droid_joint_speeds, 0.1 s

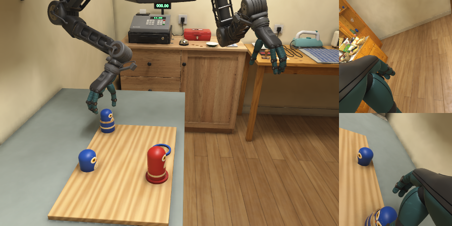R joints -52 28 -7 132 -24 -86 107, 177 -367 932, -1 0 -100, 22 -98 0, 70, tips 15 4 124, 24 89 126, 7 89 125, -10 41 61. L joints 8 13 -22 122 0 -90 25, 489 146 1104, 0 0 -100, -100 0 0, 96, tips 15 12 123, 21 -106 124, 4 -106 125, -13 -107 122. Torso joints 570. Base. Camera 1117 -647 1405, -75 47 -47, 52 85 1

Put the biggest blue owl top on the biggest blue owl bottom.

[0.52, 0.18, 0.25, -0.30, 0.51, -0.05, -0.29, 0.25, 0.000, 0.000, 0.000, 0.000, 0.000, 0.000, 0.000, 0.000, 0.000, 0.000, -0.006, 0.013, -0.02, 0.01, 0.01, 0.01, 0.00, 0.01, 0.00, 0.00, 0.000, 0.000, 0.000, 0.000, 0.000, 0.000, 0.000, 0.000, 0.000, 0.000, 0.000, 0.000, 0.005, 0.000, 0.000, 0.00]
